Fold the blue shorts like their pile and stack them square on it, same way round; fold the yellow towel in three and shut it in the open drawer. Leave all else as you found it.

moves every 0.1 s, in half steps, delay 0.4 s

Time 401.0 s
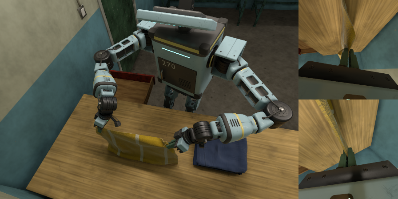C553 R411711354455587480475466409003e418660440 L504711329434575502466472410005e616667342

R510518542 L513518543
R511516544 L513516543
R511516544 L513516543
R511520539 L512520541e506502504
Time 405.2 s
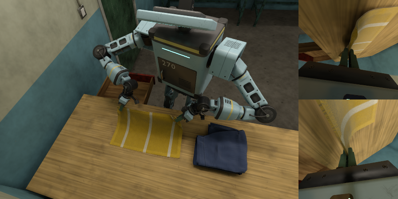C553 R427747411454585474476460412003e403678480 L521747385433574497467467412005e633708370

R508522525 L507522526e511524553
R507522526498500501500 L507524528e510522555
R507524528 L507524528e510520555
R507522526 L507522526498498501500e510518555
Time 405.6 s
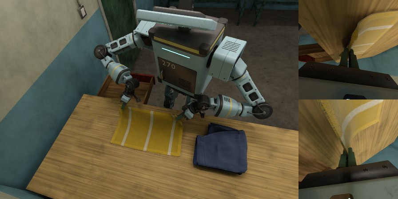C553 R428752417454585473476459412003e403681485 L523752391433574497467467412005e635714380

R507528523 L506526521e509516556
R505530518 L506530517e506512555
R504532516 L506532515e505510554
R504532516 L503532514e502510553
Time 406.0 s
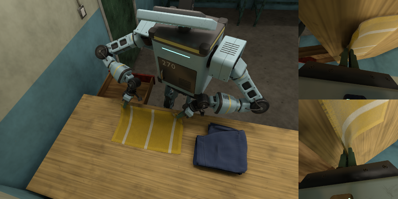C553 R430757423453584473476458412003e404683488 L524757397433574497467466412005e638719391

R505534513 L504534512e500510552
R502532508 L503532510e498508544
R503524505 L503522505e499504525
R500504500 Le499500507
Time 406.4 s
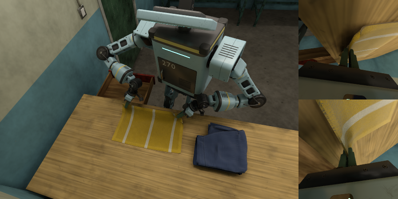C553 R431764427454584473476458412003e405686490 L526764401433574496467466412005e639722403

hold
hold
hold
L500500500
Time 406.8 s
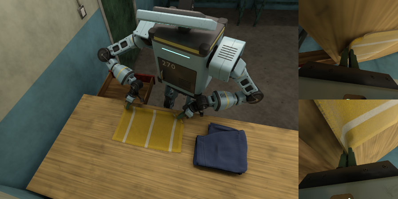C553 R432769429453584472476458412003e406689491 L526769403433574496467466412005e639724412

hold
R498500501
hold
hold
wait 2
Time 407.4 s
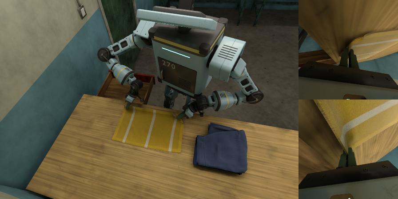C553 R432769429454584473476458412003e406689491 L526769403433574496467466412005e639723412

R503498505500500500517 L503498505502502499517
R505496513502500499539 L505494511504502498539
R506492517510500497500 L508490512509500495500
R507488519515500494529 L510486511513498491532
R507482514512498494500 L507484505512498489500
R506478512511498495511 L505482502511500487512
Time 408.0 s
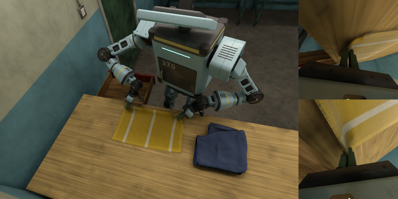C553 R432769430454584473476458412015e406688492 L526769404433574498466467412013e640723412

R505478511510498493500 L504480500511500486500
R505476506510500493500e492478497 L505482497508500485500
R504470500509502491500 L500480487505502484500
R502464490508502489500 L491476473502504481500
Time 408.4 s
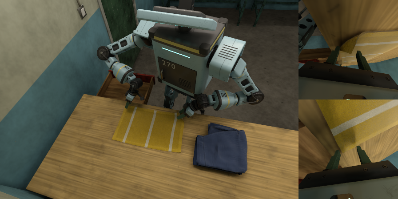C553 R433766433457588479475466409052e405686492 L528766405437578503466475409052e639723410

R500462487506504490500 L488474468501504479500
R501462488506504490497 L488474468502504479500
R501462488505504488500 L489476465502506481500
R501458484505506488500 L487472466502506481500
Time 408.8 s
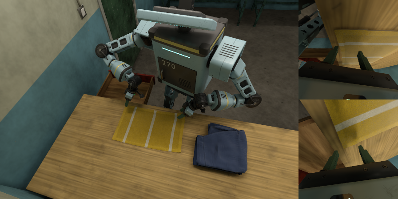C553 R434761435462591486473475407062e403682492 L529762404447584508463485408061e634726406

R501454475507508487500 L484464461497508481500
R501448463507508487500 L479454455494512483500e418500432
R503444458505510488500 L477450451494516483500e416490428
R503444458505510488500 L477450451494516483500e421476421
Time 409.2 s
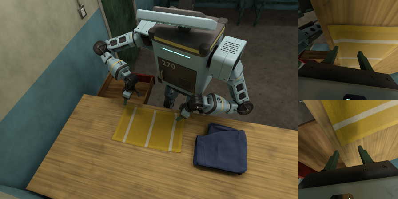C553 R434752432469595491469481407059e402677492 L526756397460591511458492410061e620732396

R503442458504510487500 L477448451494516483500e430458412
R504444460506510486500 L477452451493516481500e440438405
R504442460504510487500 L477450451494516483500e450422402
R505448461505510488500 L481452454494514485500e458418414
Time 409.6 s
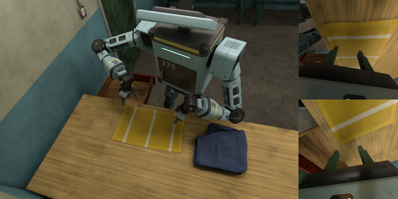C553 R435741425478597498461489408059e401672487 L522747387474596510450496414061e603732382

R502470477504506494500 L489470470495508491500e476448449
R500488491
hold
hold
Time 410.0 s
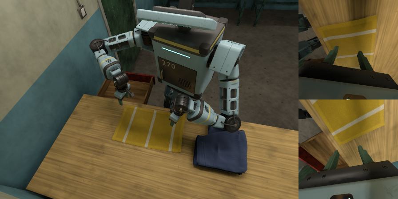C553 R436728416488599503454497411059e402666480 L517735376488599508439499421061e589719362

R522512477499514498500 L481506467497510499497e497466472
R545522452498530496496 L464512433495522496495e491430451
R553526441496534497500 L457514416493526495500e484424452
R552524444496534497494 L458512418492524497500e479436464
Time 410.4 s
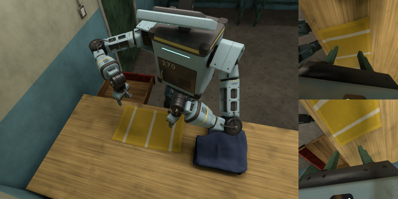C553 R436724413491599505451500413059e402665477 L516732373492600506436500423061e586713355

R554526448496534497500 L458514423494524496500e471458479
R553524446496532497493 L458512423494526496495e465472489
R552524444496532497500 L457510421492526497500
R554526443496534497500 L459514420492526497500
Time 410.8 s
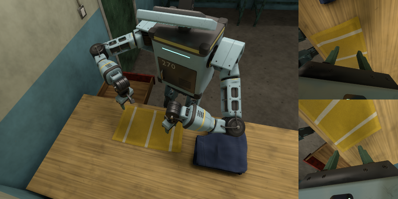C553 R445728403494600504434499425059e406669463 L508734358496600503425499434056e583698346

R554524443494534496500e537516445 L457514421492526497500
R553524446494532496495 L457512421491526496496
R553524446496532497500 L457512421491526496500
R550522448496530497500 L461512428494524496500
